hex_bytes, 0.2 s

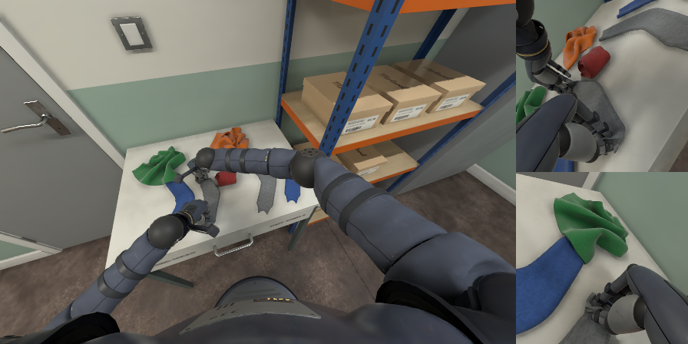R -244 592 429, -1 100 1, -71 -2 71, 0, tips 15 38 125, 22 51 126, 4 50 126, -13 47 121, -28 49 109. L -189 592 246, 0 100 3, -8 3 -100, 0, tips 14 -35 126, 21 -49 125, 4 -49 126, -13 -47 122, -28 -50 109. Base. Head -5 52. Camera 1408, 0 79 62, 100 0 0

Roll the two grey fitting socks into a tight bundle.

8048007F2800800800FFF81A8797977FB7B37CC8027D37E68008008008008008008047F67FD800800800FFF7FD7E98068047E68077FE7EB806800800800800800800800800800800800
